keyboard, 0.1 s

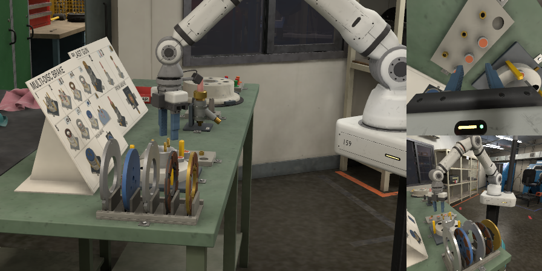R -85 461 1767, 0 100 0, 61 0 -79, 42. Base. Camera 545, 0 25 97, 100 -2 0

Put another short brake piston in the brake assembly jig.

> a1 f4 w3
